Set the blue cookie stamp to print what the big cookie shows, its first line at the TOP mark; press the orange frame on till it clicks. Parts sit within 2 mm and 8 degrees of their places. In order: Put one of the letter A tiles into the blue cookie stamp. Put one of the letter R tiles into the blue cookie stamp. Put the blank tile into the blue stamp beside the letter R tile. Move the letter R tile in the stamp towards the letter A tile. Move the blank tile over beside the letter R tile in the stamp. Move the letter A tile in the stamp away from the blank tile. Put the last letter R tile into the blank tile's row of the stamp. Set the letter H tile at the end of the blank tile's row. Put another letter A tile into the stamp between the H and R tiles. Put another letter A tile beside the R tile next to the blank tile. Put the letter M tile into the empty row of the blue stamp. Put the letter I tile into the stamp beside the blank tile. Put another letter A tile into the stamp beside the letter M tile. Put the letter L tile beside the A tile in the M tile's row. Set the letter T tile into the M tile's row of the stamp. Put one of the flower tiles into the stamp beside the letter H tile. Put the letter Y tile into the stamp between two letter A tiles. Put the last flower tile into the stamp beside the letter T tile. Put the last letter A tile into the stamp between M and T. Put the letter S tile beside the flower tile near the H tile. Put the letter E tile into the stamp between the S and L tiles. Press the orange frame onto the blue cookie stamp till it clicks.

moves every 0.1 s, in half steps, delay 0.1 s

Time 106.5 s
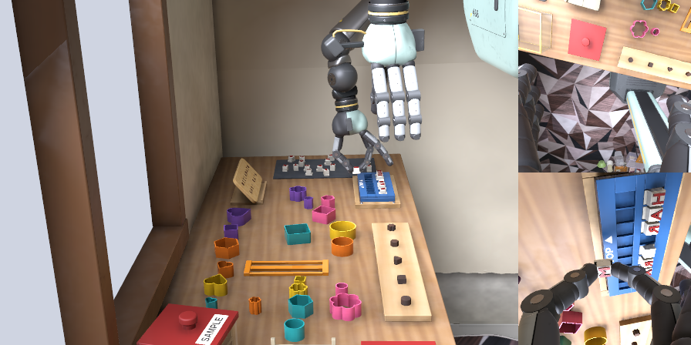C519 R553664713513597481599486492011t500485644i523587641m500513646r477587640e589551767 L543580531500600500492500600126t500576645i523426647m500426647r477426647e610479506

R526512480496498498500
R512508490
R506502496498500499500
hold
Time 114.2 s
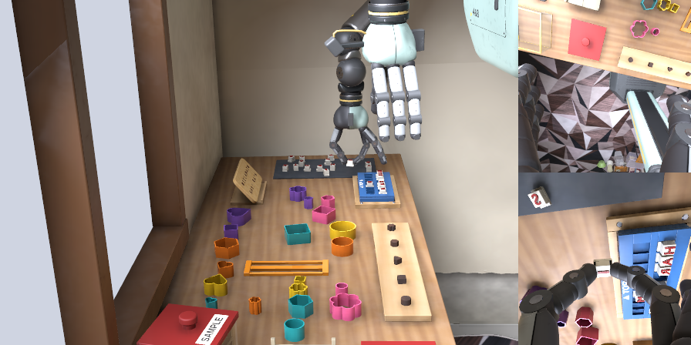C519 R552664727497599490599502489011t500484644i523587640m500512646r477587640e600545771 L543580531500600500492500600126t500576645i523426647m500426647r477426647e610479506

R567504451493496505500
R546508467494496504500
R528510480
R513506491
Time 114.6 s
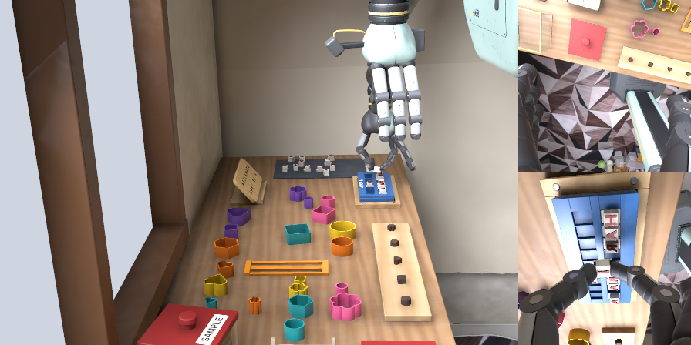C519 R567665716494599484600505492011t500484644i523587640m500512646r477587640e606543772 L543580531500600500492500600126t500576645i523426647m500426647r477426647e610479506

R504502497
hold
hold
R502510501499500502500
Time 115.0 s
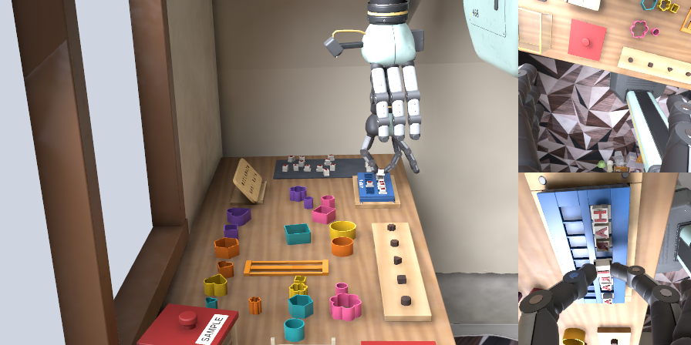C519 R568666715494598484600505492011t500484644i523587640m500512646r477587640e606544772 L543580531500600500492500600126t500576645i523426647m500426647r477426647e610479506

R502520501498500504500
R503518499
R501512498501500503500
R500506500
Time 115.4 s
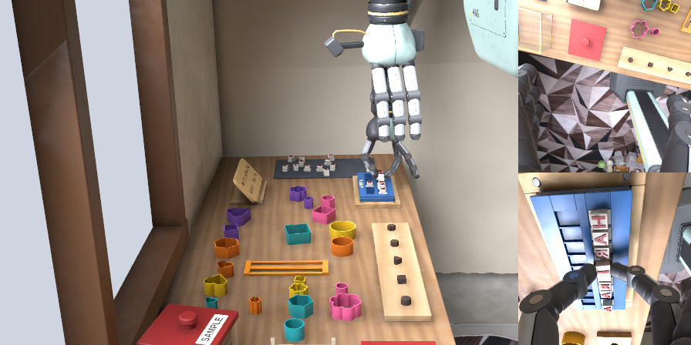C519 R568670715492598483600506492011t500484644i523587640m500512646r477587640e605545772 L543580531500600500492500600126t500576645i523426647m500426647r477426647e610479506

R502502501
R505500503
R507500504503500499500
R504504497516500490500
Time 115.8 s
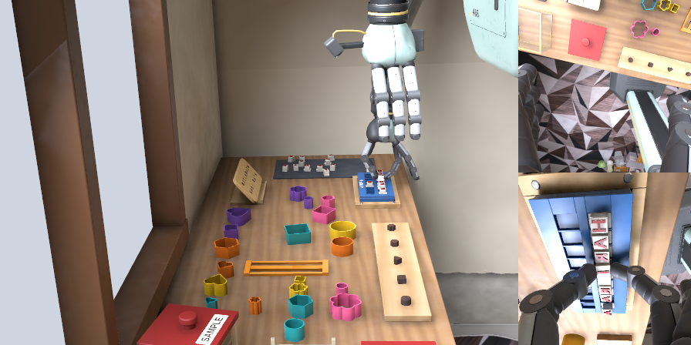C519 R568671716492598484599507492011t500484644i523587640m500512646r477587640e605545772 L543580531500600500492500600126t500576645i523426647m500426647r477426647e610479506

R497506492530502481500m500497499
R496504496522502487500t500501500m500499500
R498500499509500496500t500499500m500501500
hold
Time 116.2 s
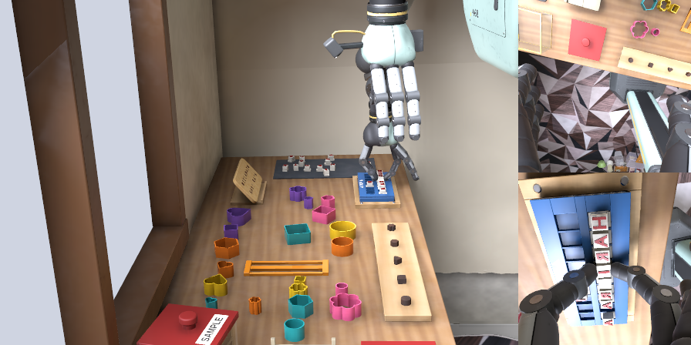C519 R568671715501600498600499492011t500484644i523587640m500513646r477587640e595551769 L543580531500600500492500600126t500576645i523426647m500426647r477426647e610479506

Rt500498500m500501500
R502500501t500498500
Rt500497500m500502500
Rt500497500
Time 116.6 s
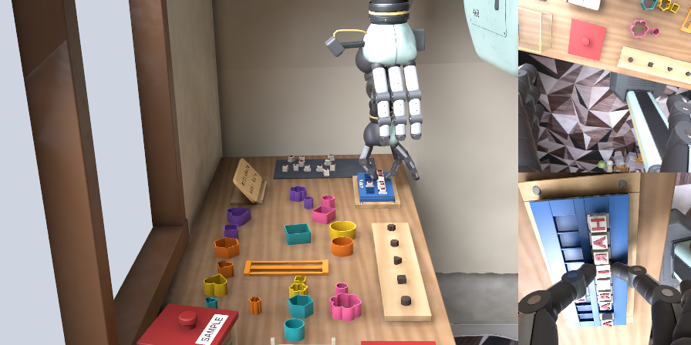C519 R568671715501600498600499492014t500482644i523587640m500514646r477587640e595552769 L544579531500600500492500600126t500576645i523426647m500426647r477426647e610479506

Rm500503500
Rt500497501
Rt500499501
Rt500501500
R503498499
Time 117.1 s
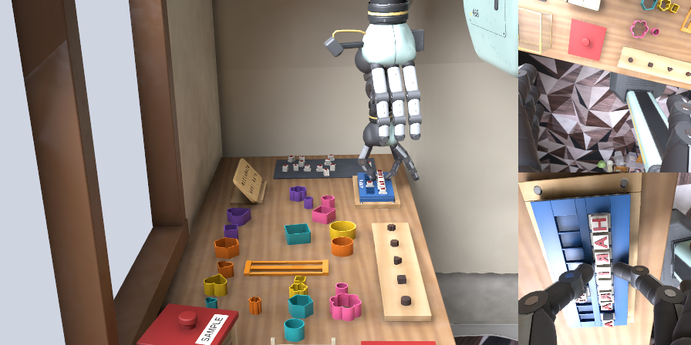C519 R568671715501600498600499492019t500479645i523587640m500516646r477587640e595552769 L543580531500600500492500600126t500576645i523426647m500426647r477426647e610479506

R501494498m500501500
R501492498i500502499m500501500r500502499
R502494501i500509495m500501500r500509495
R502496501i500510493r500510493
Rt500500501i500510492r500510492
